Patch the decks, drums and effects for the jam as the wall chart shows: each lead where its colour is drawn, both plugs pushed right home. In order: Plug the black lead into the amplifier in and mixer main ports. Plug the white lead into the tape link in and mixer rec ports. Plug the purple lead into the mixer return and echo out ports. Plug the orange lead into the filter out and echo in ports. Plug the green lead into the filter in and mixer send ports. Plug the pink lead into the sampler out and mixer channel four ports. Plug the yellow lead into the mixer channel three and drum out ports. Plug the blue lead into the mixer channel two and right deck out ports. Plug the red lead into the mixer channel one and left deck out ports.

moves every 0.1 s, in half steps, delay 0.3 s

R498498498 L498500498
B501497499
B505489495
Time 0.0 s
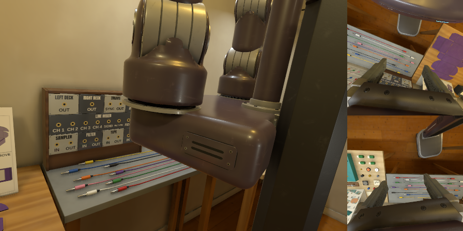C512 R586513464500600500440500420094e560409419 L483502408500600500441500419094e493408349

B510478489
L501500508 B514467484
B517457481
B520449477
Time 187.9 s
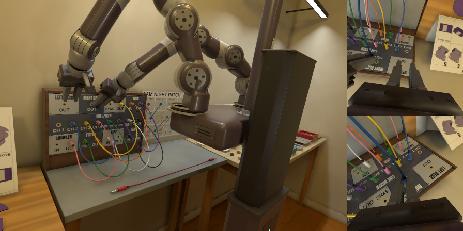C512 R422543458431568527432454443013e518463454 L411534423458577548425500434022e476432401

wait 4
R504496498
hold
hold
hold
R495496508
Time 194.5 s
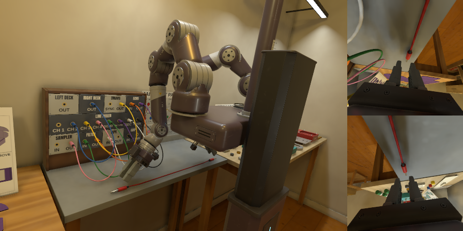C512 R568602510548577542434500575023e524490490 L464603419452576457566500425022e486491455

hold
hold
hold
R500512498 L503510492
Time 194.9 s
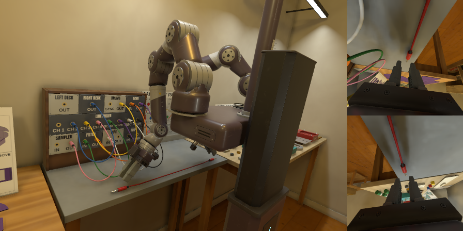C512 R568603510549577542434501575023e524491490 L464603419452577457566500425022e486491455

R500526498 L503522486500498500500
R500530498 L503528488
R500528498 L503530492
R500524498 L502526496
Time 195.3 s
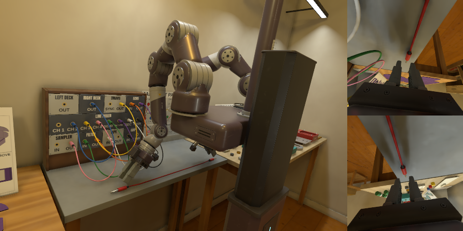C512 R568605510549577542434500575023e524492490 L464605418452576457566500425022e485492455

R502518498 L502518500
R502510500 L502508500
L502502500
hold
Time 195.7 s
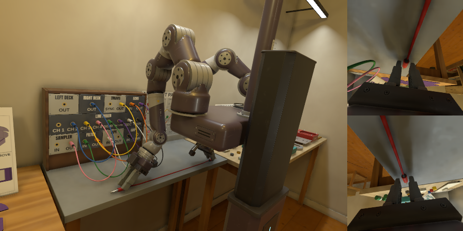C512 R568611510549576542434501575023e523499490 L464611416452576457567500426022e484499454

hold
R502498498500502500478 L502500500500500500478
hold
hold
hold
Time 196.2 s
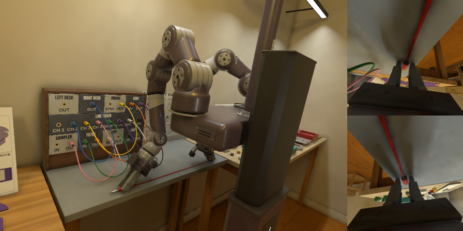C512 R568612510549577542434501575023e523500490 L464612416452576457567500425022e484500454

hold
hold
R494468496 L502466498
R489436491 L502432498
R485412489 L502406496
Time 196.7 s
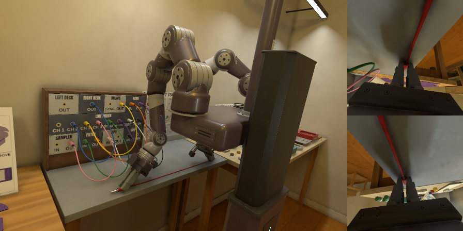C512 R568612510549577542434501576013e523500490 L464612417452576457567500425013e485500455

R481398490 L500392496
R476394494 L500386496
R474394496 L500386496
R470396497502500498500 L500386498498498502500
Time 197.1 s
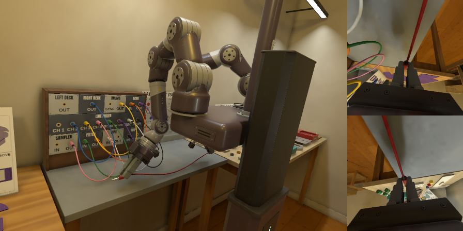C512 R565597509548577542434500575013e523487488 L464597417452577458566500425013e485487453

R466396497 L500390498
R458402496 L500410500
R446408493 L496432506
R430420492500498498500 L493442509
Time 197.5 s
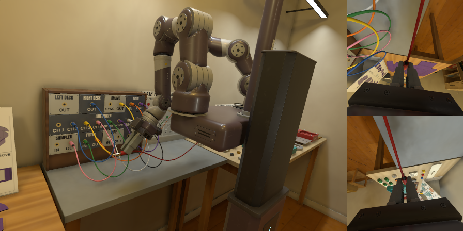C512 R558574508548577543434500575013e527463483 L464572417452577458567501425013e489461447

R420434491500494498500 L491438509
R420448491500482498500 L491418507
R422456493500468500500 L490402501500502500500
R424460494500462502500 L479408490500508502500
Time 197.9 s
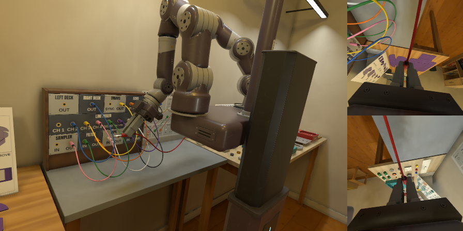C512 R544555507548577543433500574013e535445478 L463557419452577457567500426013e494445440

R426460492500462500500 L463426485498516502500
R424462492500462500500 L446452495498526502500
R424462494500462500500 L435474509498534502500
R422464493500462502500 L431488514498540502500
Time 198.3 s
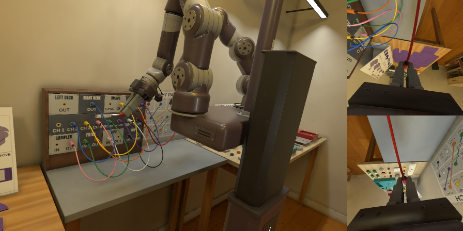C512 R527546506537577553418500557013e538440473 L459538418450577460563501423013e502430425

R423468489502462502500 L430492516500540502500
R425472482502462500500 L433494514500540502500
R426476474500462500500 L433496512500540504500
R425482466500462502500 L433496512500540502500
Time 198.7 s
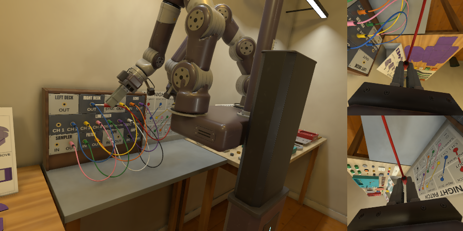C512 R510538504520577561405500531013e540438469 L444534420442577473542500409013e503427417

R425488462500462502500 L433494512500540502500e467504491
R427494458500462502500 L433494512500540502500e461504491
R430498454500462502500e495502490 L435498515500540502500e465512489
R434500454500462502500 L437498513498538500500e463516487
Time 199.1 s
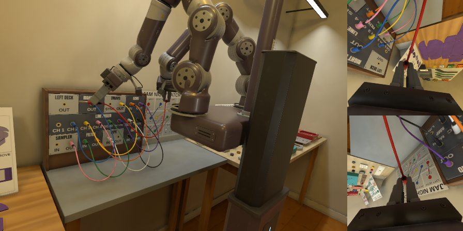C512 R493534498502576565400501503013e539438465 L429534423437577492513500401013e499429414

R436500454500462500500 L439496509498538500500e455512488
R434500452498462500500 L439504509498538502500
R432500450498462502500 L441520509500538502500
R430498452500462502500 L451538510500538502500
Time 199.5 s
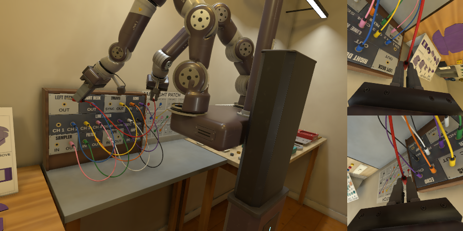C512 R477533488484576563403501475013e536440460 L414534426437577510484500401013e491431413

R432498452500462502500 L465552511500540500500
R439500457498466502500 L481560510500540500500
R449498462498470502500 L495564508500540500500
R470498475500482502500 L501566506500540502500
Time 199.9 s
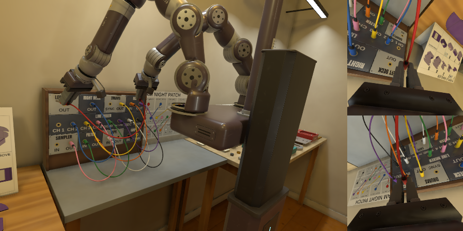C512 R461533478468576556414501449013e532443457 L402540429442577528457500410013e475435410

R493498491500492500500 L504566504502538502500
L502564504500526500500
L502558504500514500500
L504536502
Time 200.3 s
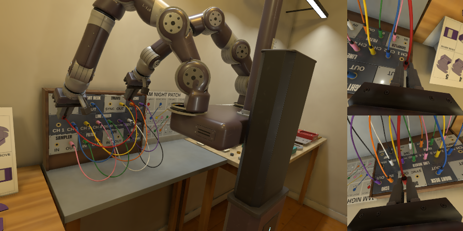C512 R451533472458576549424500435013e530446455 L400555431453577544432500427013e461446407

L504510500500502502500
hold
hold
hold
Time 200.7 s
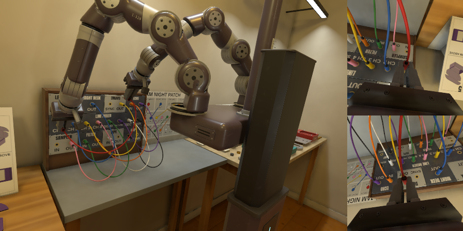C512 R451533472458577549425501434013e530446455 L400565431458577548425500434013e452456404

hold
hold
R504498500 L502498500
hold
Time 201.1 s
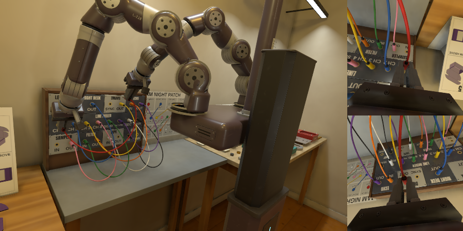C512 R451533472458577549425501434013e530446455 L400565431458576548425500434013e452456404

hold
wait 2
L498498506498500498500
L491498511498498498500
L489498515
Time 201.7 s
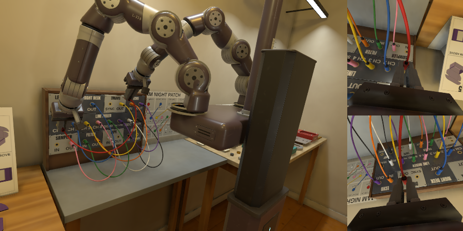C512 R451533472458577549425501434013e530446455 L400565431458576548425500434013e452456404

L489498515
L491498513
L493498511
L493498509
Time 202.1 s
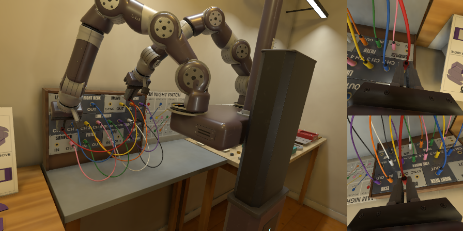C512 R451533472458577549425501434013e530446455 L398565433458577547425500434013e452456406

hold
hold
hold
L495498508
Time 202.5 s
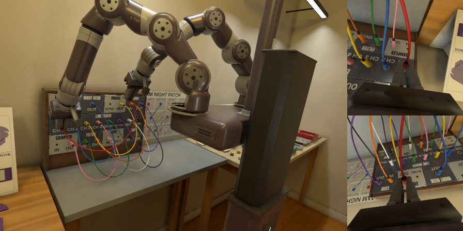C512 R451533472458576549425501434013e530446455 L396565436458577548425500434013e451457408

L489498515
L484498521
L482498523
L480498524
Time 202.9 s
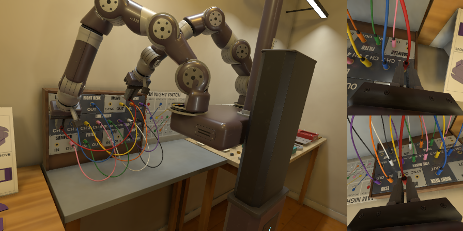C512 R451533472458576549425501434013e530446455 L396565436458577548425500434013e451457408

L478498526
L482498521
hold
hold
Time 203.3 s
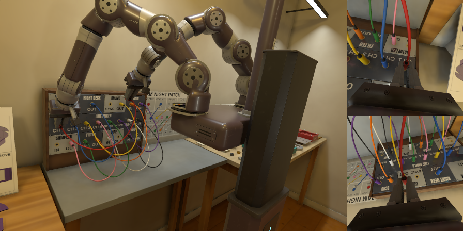C512 R452533471458576549425501434013e530446455 L393565439459578547425501433013e450458411

hold
hold
hold
L491498509
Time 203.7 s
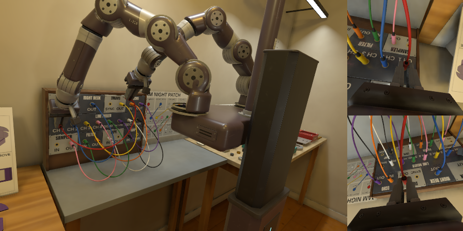C512 R452533471458576549425501434013e530446455 L393565440459579546426501433013e449459412

L496498504502500504515
L498498504502500502510
hold
hold
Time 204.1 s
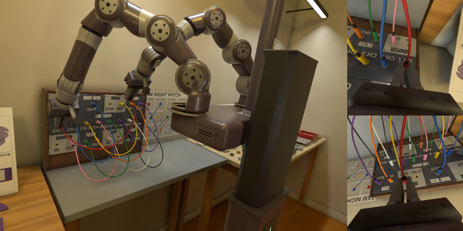C512 R452533471458576549425501434013e530446455 L393565440459578547425500433013e449459411

R502498494498500502500 L504494496
R485498483491500511500 L513474487
R466498469482500519500 L524450478
R457498458478500524500 L537434465
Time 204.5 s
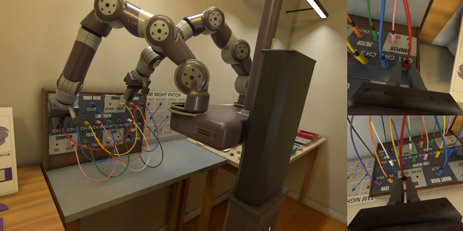C512 R451533472458577549425500434013e530446456 L392566441458578547425500433023e449459411

R456496456478500526500 L546428454
R459496458480498524500 L551428446502502502500
R463496465480498520500 L553432444
R478496478487500513500 L555434444
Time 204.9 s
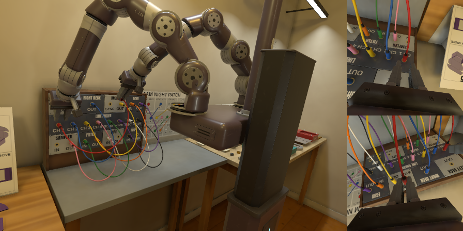C512 R443534465447575540425482436013e529447455 L397555434458578547426500433023e455450408

R495498494 L555434444
L555434444
L553438448
L544450456
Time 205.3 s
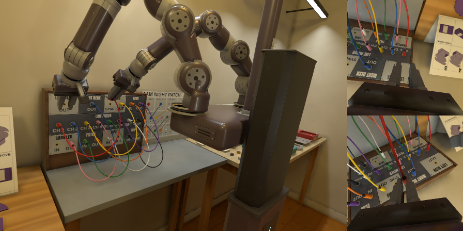C512 R436533459439572532429466438013e527450454 L408540422457576548425500434023e468438401

L533462467
L517478483
hold
L504498500500502500500
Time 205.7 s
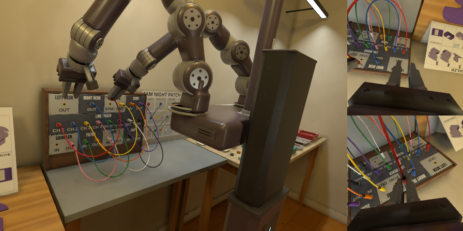C512 R436533459438572531429466438013e527450454 L417528411457576548425500434023e483429397

hold
L504498500
hold
hold
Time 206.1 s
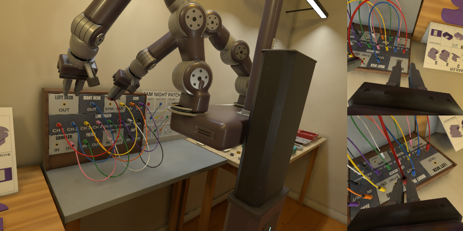C512 R436533459438572531429466438013e527450454 L418526410458577549425500434023e485428397

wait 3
B500503500
B500512500
B500525500
B500537499
L493502491 B500546499
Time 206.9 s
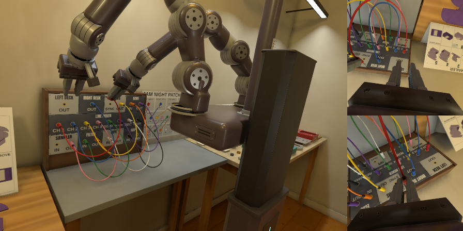C512 R436533459438572531429466438013e527450453 L418526410458577549425500434023e485428396

B500551499
B500551499
B500547500
B501540500
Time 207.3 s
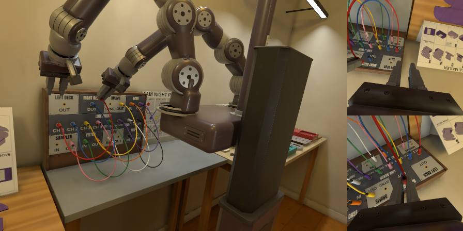C512 R425533450438572531429466439013e516450444 L408526401458577549424500434023e474428387

B501530499
B500518499
hold
hold
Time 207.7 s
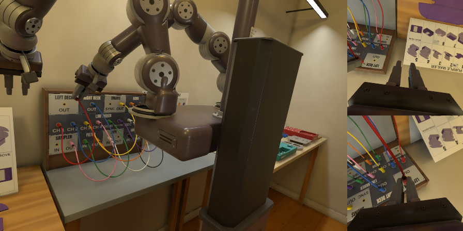C512 R409534435439572532429466439013e500450431 L391526386458577549424500435023e459428374

hold
hold
hold
hold
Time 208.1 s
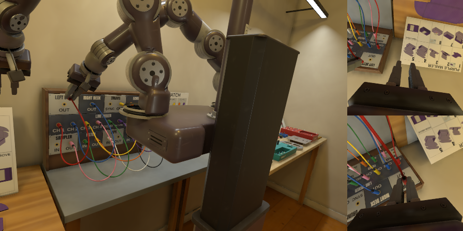C512 R406533433439572532429466439013e497449428 L388526384458577549424500435023e456428371

hold
hold
hold
hold
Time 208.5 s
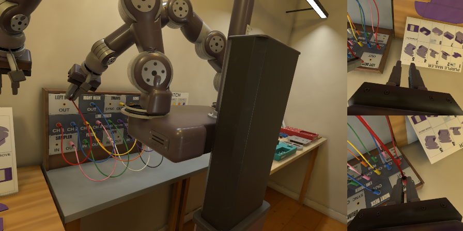C512 R406534433439572532429466439013e497450428 L388526384458577549424500435023e455428371

hold
hold
R498510504
R495524510
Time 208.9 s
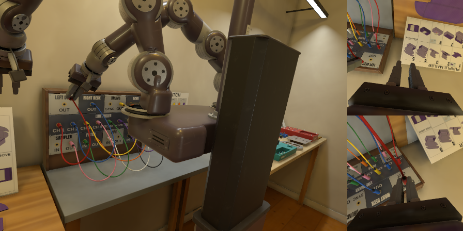C512 R406533433439572532429466439013e497450428 L388526385458577549424500435023e455428371

R495530512
R493528511
R493526509
R493526509
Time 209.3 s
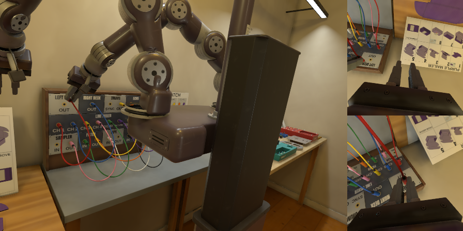C512 R405536434439572532428466439013e495452428 L388526384458577549424500435023e455428371

R491516513502498502500
R489504517
R489496517
R489496515
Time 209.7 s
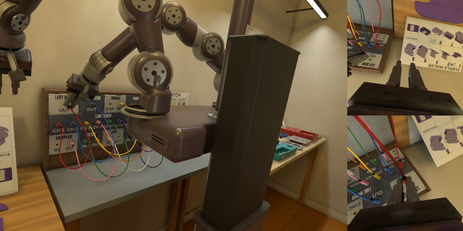C512 R403543436439572532428466439013e492456429 L388526384458577549424500435023e455428371

R493498509
hold
hold
hold
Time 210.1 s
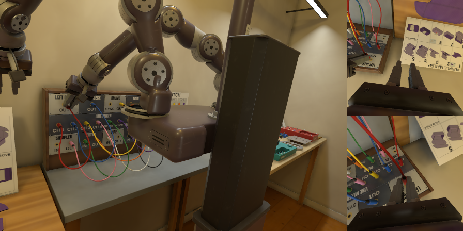C512 R400543440438572532429466438013e490458430 L388526384458577549424500435023e455428371

hold
R495498508
R489498515
R484498521
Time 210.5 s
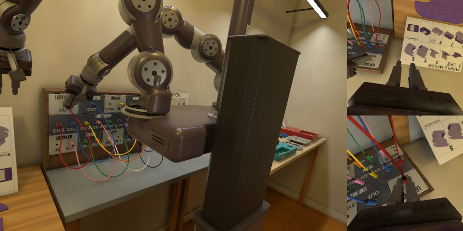C512 R400543441438572532429466438013e490458431 L388526384458577549424500435023e455428371

R480498522
R478496526
R473496530
R480498524
